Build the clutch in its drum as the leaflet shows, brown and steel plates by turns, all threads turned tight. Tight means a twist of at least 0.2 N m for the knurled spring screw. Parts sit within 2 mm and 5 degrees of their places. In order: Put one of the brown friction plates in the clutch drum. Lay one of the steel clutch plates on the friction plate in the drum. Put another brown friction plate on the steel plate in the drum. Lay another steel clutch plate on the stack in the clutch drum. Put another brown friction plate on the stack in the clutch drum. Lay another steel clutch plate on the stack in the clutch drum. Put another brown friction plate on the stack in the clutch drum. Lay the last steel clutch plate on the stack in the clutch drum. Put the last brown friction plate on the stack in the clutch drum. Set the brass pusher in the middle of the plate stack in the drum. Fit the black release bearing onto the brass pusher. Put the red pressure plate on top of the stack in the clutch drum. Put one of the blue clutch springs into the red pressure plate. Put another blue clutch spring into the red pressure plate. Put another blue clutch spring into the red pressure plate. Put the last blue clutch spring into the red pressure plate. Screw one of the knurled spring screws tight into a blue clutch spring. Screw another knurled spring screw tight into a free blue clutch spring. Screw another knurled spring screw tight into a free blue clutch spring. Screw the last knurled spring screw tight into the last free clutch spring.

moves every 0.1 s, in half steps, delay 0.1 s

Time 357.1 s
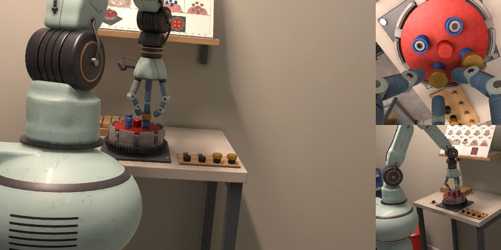C513 R480573594500600500572500569038t500473646i523513647m477513646e456446541

R500500500500382500500
R500500500500382500500
R500500500500380500500
R500500500500380500500
R500500500500382500500
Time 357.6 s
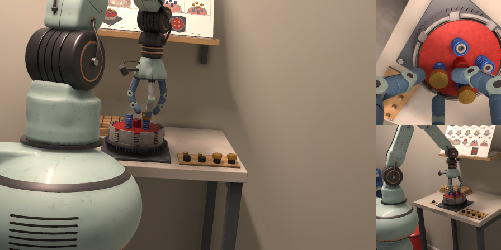C513 R480573594500600500481500598038t500473646i523513647m477513646e456446541

R500500500500380500500
R500500500500380500500t500502499i497498499m503498499
R500500500500380500500t500506498i493496497m507496497
R500502500500380500500t500502499i497498499m502499499
R500508500500380500500t500505499i494497498m506497498
